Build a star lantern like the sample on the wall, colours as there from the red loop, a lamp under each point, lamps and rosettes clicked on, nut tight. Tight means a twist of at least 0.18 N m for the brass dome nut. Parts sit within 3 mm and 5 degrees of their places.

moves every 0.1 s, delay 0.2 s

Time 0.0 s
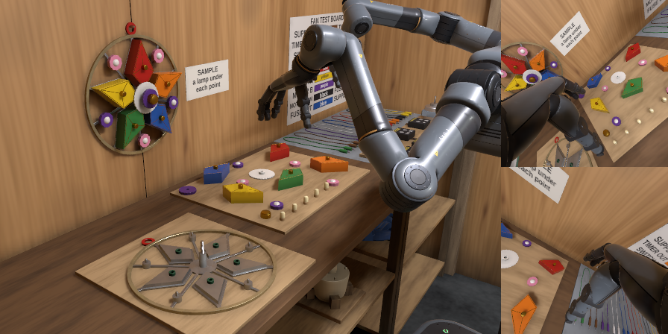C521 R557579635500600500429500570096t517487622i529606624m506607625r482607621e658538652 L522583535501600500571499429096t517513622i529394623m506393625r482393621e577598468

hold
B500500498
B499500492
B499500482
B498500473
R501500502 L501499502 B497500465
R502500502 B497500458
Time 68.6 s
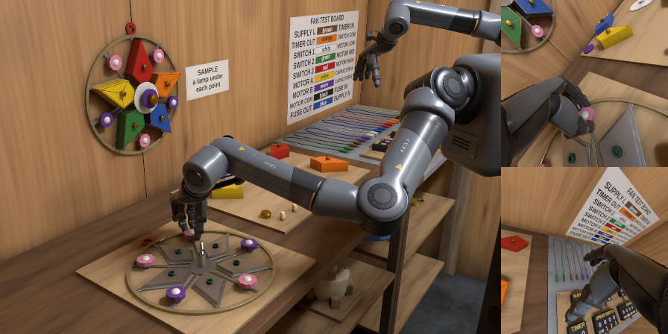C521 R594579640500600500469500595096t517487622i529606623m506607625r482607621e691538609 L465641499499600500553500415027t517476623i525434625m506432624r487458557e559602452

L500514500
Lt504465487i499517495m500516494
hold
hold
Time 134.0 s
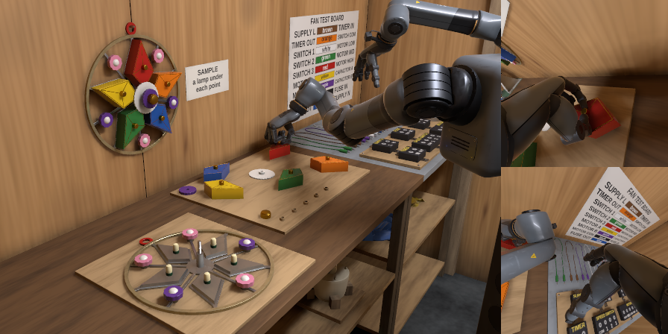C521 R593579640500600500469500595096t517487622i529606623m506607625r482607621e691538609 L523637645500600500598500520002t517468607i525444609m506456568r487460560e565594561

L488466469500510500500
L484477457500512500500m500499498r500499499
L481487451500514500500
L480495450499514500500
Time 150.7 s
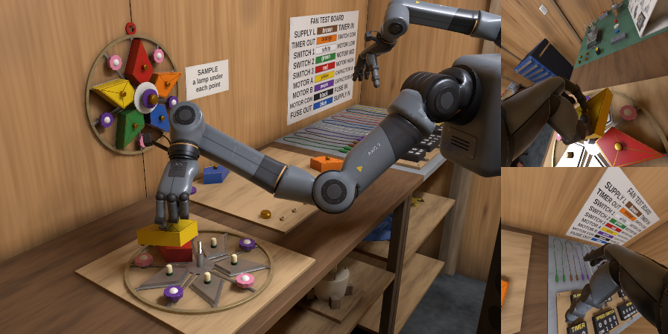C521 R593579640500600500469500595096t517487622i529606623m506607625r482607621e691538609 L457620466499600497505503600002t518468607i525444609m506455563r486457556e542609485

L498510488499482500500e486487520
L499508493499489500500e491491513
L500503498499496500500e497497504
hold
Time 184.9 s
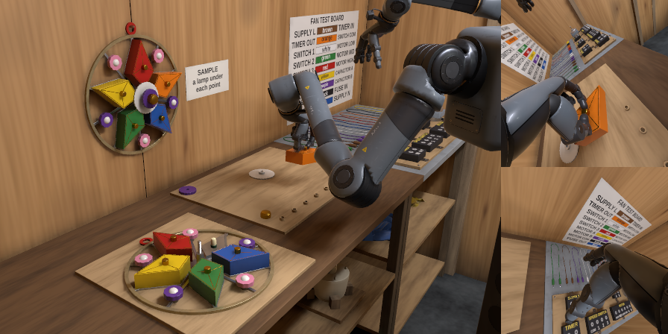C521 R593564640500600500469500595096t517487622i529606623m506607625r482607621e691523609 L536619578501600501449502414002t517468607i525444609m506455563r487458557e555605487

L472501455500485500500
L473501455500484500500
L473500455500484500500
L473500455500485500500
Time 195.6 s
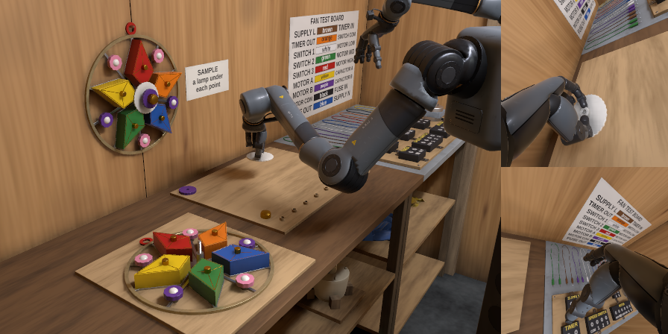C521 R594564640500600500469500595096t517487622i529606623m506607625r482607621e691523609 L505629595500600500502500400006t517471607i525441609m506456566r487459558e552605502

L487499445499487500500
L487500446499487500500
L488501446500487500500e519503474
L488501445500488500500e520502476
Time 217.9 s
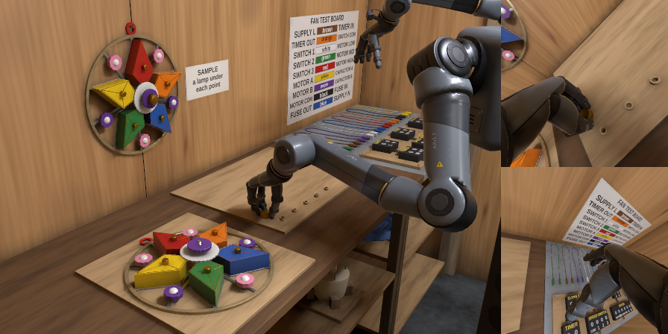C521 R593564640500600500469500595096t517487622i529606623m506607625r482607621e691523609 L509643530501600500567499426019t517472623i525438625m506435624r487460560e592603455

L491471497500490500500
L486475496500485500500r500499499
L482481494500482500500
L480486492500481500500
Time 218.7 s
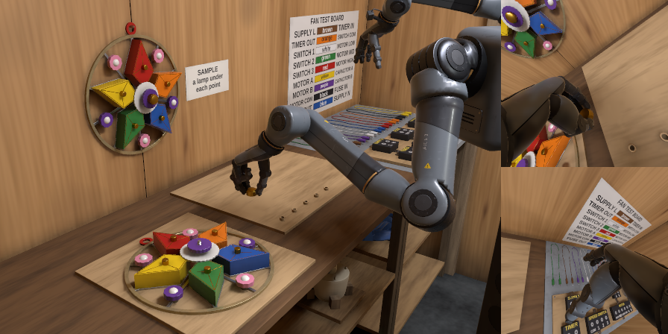C521 R593564640500600500469500595096t517487622i529606623m506607625r482607621e691523609 L498625526501600501589499454019t517472623i525438625m506435625r487458557e585607461

L480497487499481501500
L481499486500482500500
L482499486500482500500
L483499485500481500500
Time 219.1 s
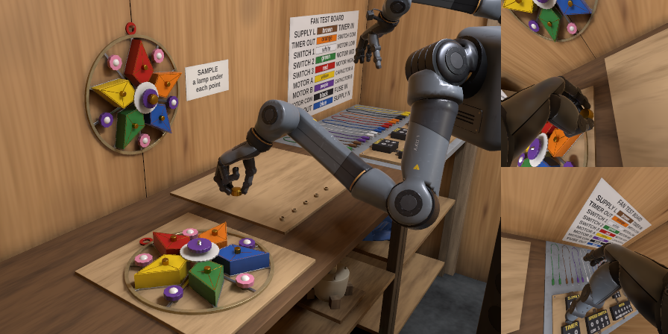C521 R593564640500600500469500595096t517487622i529606623m506607625r482607621e691523609 L489623521500600500598500482019t517472623i525438625m506435625r487458557e580609467

L484500484499481500500
L486500483499481501500
L487500482500481501500
L488500481500481500500
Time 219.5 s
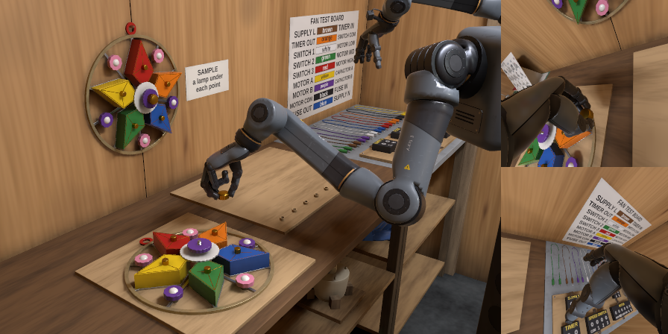C521 R593564640500600500469500595096t517487622i529606623m506607625r482607621e691523609 L481623515501600501599499510019t517472623i525438625m506435625r487458557e575610473

L490500481499482500500
L491499480499482500500
L492500480499481500500
L493500479500481500500e490498505
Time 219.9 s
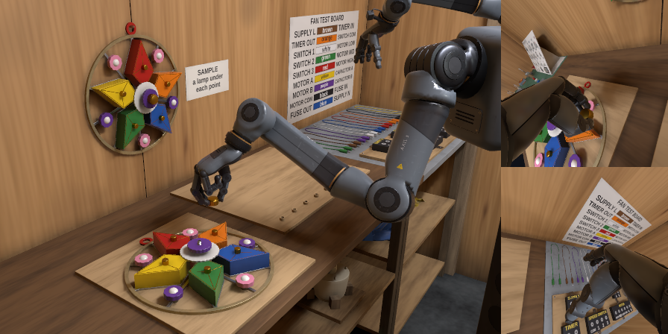C521 R593564640500600500469500595096t517487622i529606623m506607625r482607621e691523609 L475623507500600501593500538019t517472623i525438625m506435625r487458557e572611477

L494500478500481500500
L495499477499482500500
L496500477499482500500
L498500477500481500500
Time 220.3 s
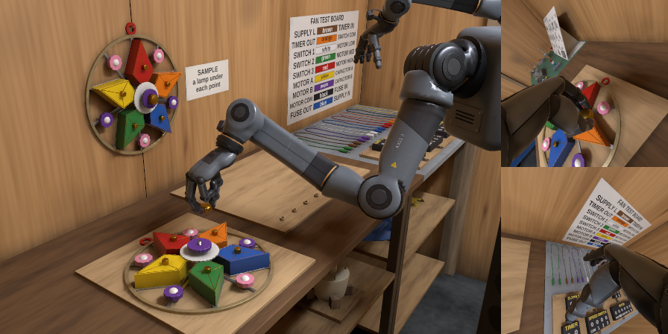C521 R593564640500600500469500595096t517487622i529606623m506607625r482607621e691523609 L471623497500600501578500563019t517472623i525438625m506435625r487458557e568610480

L499500475500481500500
L500500474499481500500
L501501474499481500500
L503501473499482500500
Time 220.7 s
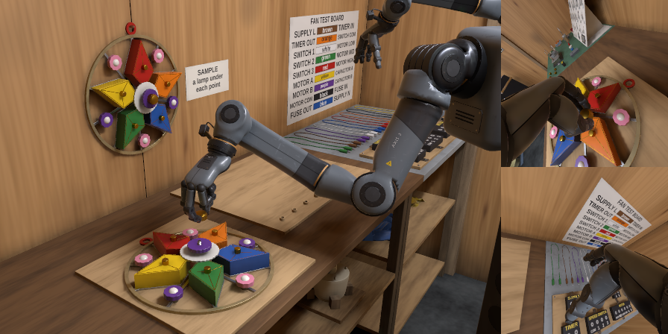C521 R593564640500600500469500595096t517487622i529606623m506607625r482607621e691523609 L470623487500600501557500582019t517472623i525438625m506435625r487458557e564609483

L504502473500483500500
L503502477500487500500e497497495
L503503482499493500500
L502502489
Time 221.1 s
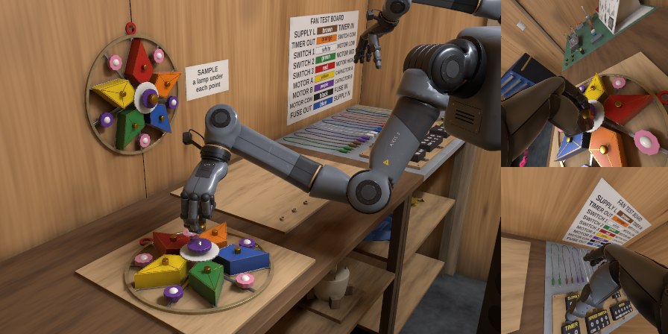C521 R593564640500600500469500595096t517487622i529606623m506607625r482607621e691523609 L470624475500600500532500595019t517472623i525438625m506435625r487458557e562608484

hold
L501500500500500500500t502487497r500499499
hold
hold
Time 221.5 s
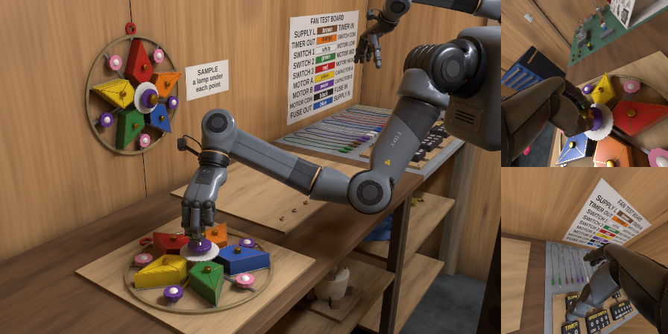C521 R593564640500600500469500595096t517487622i529606623m506607625r482607621e691523609 L471625470499600499526501596019t517472623i525438625m506435625r487458557e562608482

L500499500
hold
hold
hold
L500503500
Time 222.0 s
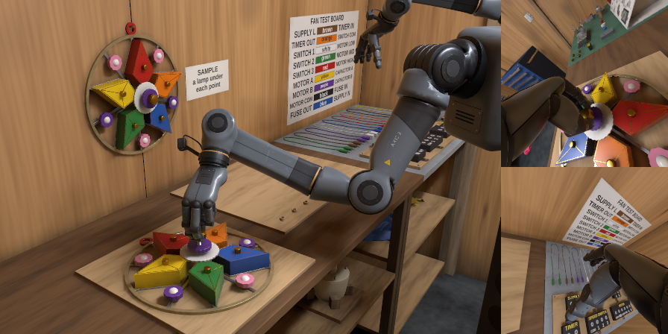C521 R593564640500600500469500595096t517487622i529606623m506607625r482607621e691523609 L471625470500600499526501596019t517472623i525438625m506435625r486457556e562608482

L499506500499500500500
L499507500
L500506500
hold
hold
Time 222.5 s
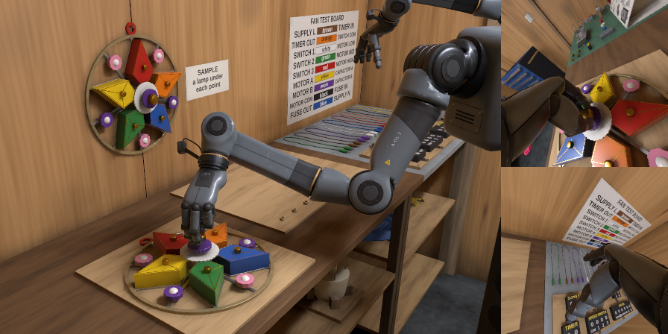C521 R593564640500600500469500595096t517487622i529606623m506607625r482607621e691523609 L470627470500600499526502596019t517472623i525438625m506435625r486457556e562608482

L500501501500523500500
L501501501500545499500
L502500500500554499500t501489497i500506498e538498459
L502500499500555499500t500490497
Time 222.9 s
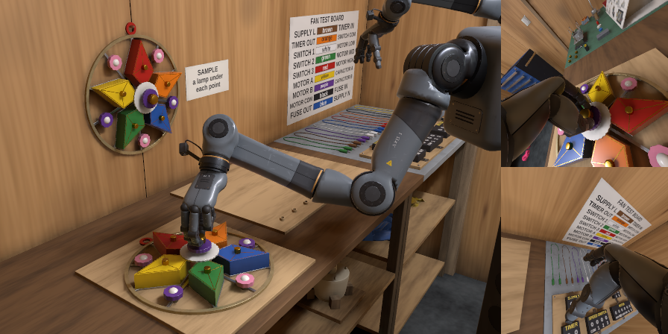C521 R593564640500600500469500595096t517487622i529606623m506607625r482607621e691523609 L470628470500600498539502592018t518471623i525438625m506435625r486457556e565609480

L502500499500555500500
L502500499500554500500
L502500499501554499500m500505498
L501500498501555499500
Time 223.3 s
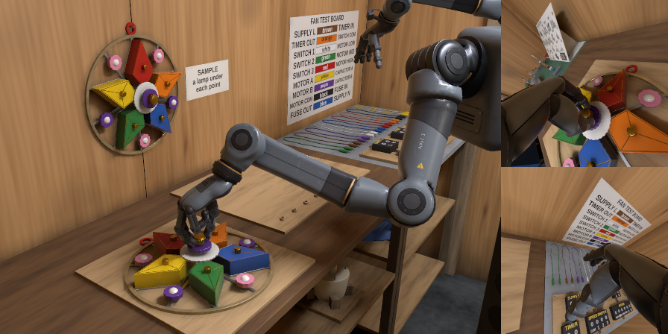C521 R594564640500600500469500595096t517487622i529606623m506607625r482607621e691523609 L471628471500600498594501535018t518471623i525438625m506436624r486457556e578606462

L501500498501555500500
L501500497501554500500
L500500497500554499500e470471486
L500500498500554499500
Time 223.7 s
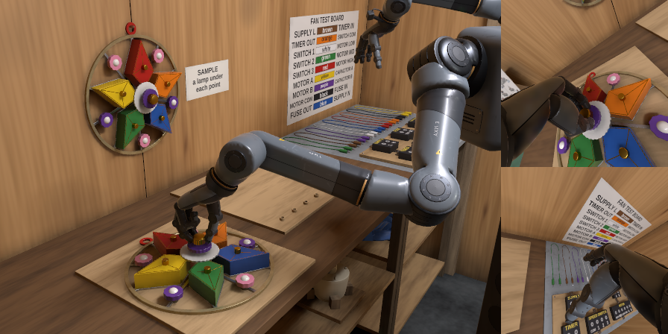C521 R594564640500600500469500595096t517487622i529606623m506607625r482607621e691523609 L472628471500600497594499465018t518471623i525438625m506436624r486457556e579594446

L499500499501556499500t498490498
L499500499501555498500
L498500499500555498500
L498500499500555499500
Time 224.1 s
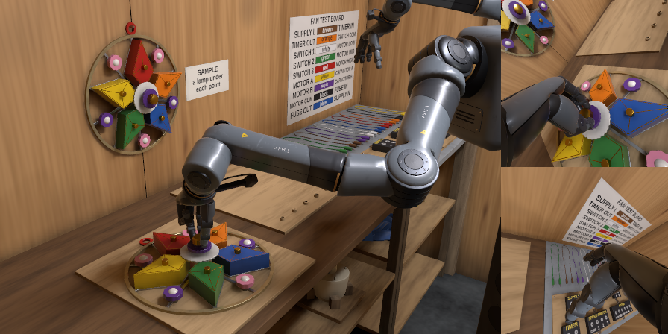C521 R594564640500600500469500595096t517487622i529606623m506607625r482607621e691523609 L472628470499600498529498404018t518472623i525438624m506436624r486457556e564582444

L498500500500555499500e451469529
L498500501500555499500e454462531
L498500501500554499500i500504499e462466534
L498499500499554499500e470478533
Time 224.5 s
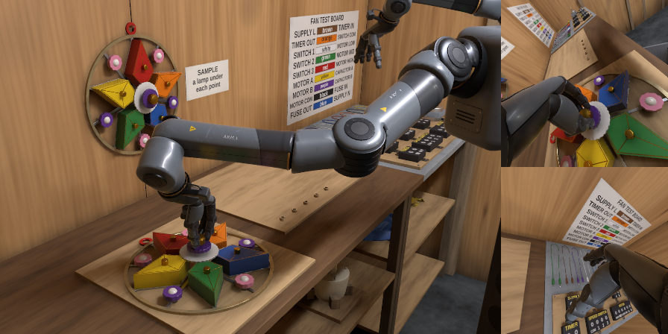C521 R594564640500600500469500595096t517487622i529606623m506607625r482607621e691523609 L472628469499600498450498414018t517472624i525439624m506436624r486457556e543570454

R500501501 L497499501499555499500e481485526
L497499502500551499500e489484514
L499499501500532499500
hold
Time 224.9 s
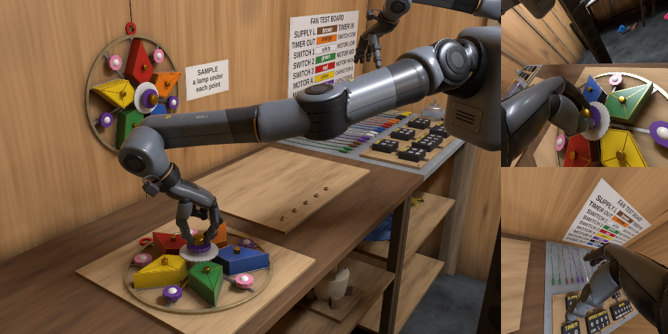C521 R593564640500600500469500595096t517487622i529606623m506607625r482607621e691523609 L471628469499600498406499467018t517472624i525438624m506436624r486457556e531559467

L500499500500502500500
hold
hold
Lt500492498i500503499m500504499
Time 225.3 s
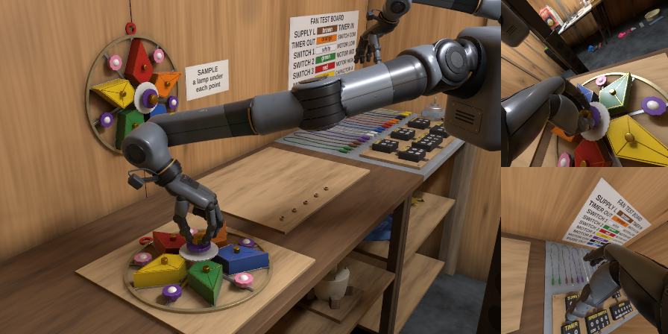C521 R594564640500600500469500595096t517487622i529606623m506607625r482607621e691523609 L471628469500600499400500505018t517472624i525438625m506436624r486457556e530557468

L500498500t500497500i500501500m500501500
L500497500t500501500i500499500m500499500
L501497500500497500500t500501500i500499500
L501497500500478501500t500502500i500498500m500498500
L501499500500457501500t500502500i500498500m500498500
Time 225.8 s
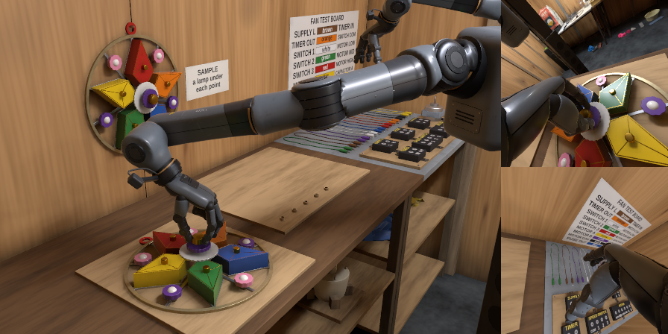C521 R594564640500600500469500595096t517487622i529606623m506607625r482607621e691523609 L471628469500600499400500505020t517473624i525437625m506435625r486457556e530556468

L501500499500447500500t500505500i501493500m500495500r500501502e507499487
R500499499 L501500499500446500500t500503500i501493500r500501505
L501500500500445501500m500498500r500503506
L501499501501446501500i500499500r500502506
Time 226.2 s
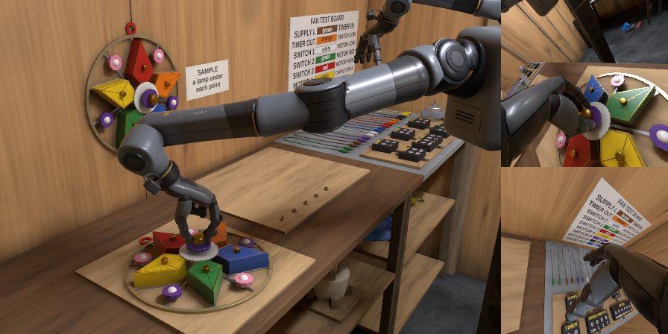C521 R594564640500600500469500595096t517487622i529606623m506607625r482607621e691523609 L471627469499600498407499463025t517475624i525435625m506432625r486457556e532557465

L501498500501446501500r500501505e543499454
L501499500501445501500r500500504e553516456
L500499501500445502500e558531464
L500499501500445502500e559539476
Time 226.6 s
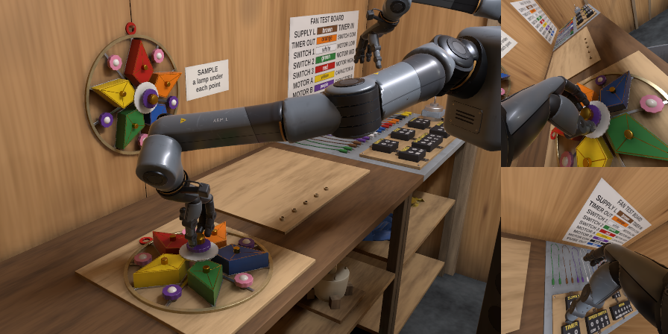C521 R593564640500600500469500595096t517487622i529606623m506607625r482607621e691523609 L471627470500600497463498407032t517478624i526429625m506429625r487460563e544554447

L500499501500446502500e554544489
L500500502500446502500e548554504
L500499503500447503500e539556517
L500500503500447503500e529546521
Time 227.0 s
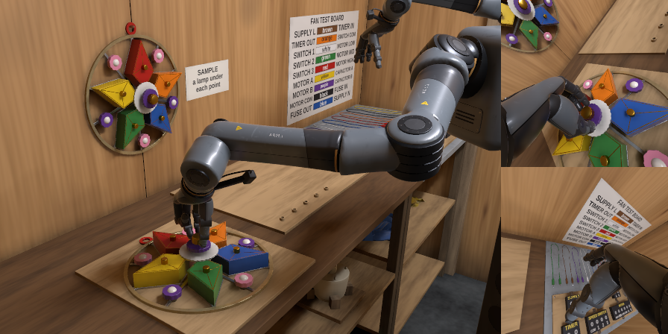C521 R594564640500600500469500595096t517487622i529606623m506607625r482607621e691523609 L471627470502600497544497410032t517478624i526429625m506430625r487460566e568570435

L500500502499448502500
L500500502499447501500
L499500503499446501500
L499500503499445502500
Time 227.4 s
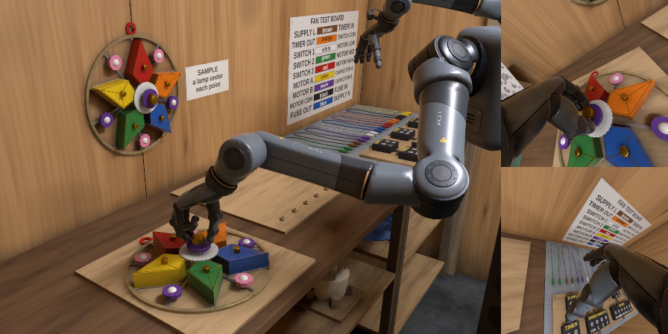C521 R594564640500600500469500595096t517487622i529606623m506607625r482607621e691523609 L471627470501600499598499478032t517478624i526429625m506430625r487460566e581589442

L499501503499445501500
L499501503499446500500t500496500i500503500m500503500
L499500502498446500500t500493500i499506500m500508500
L500500502498448500500m500505500
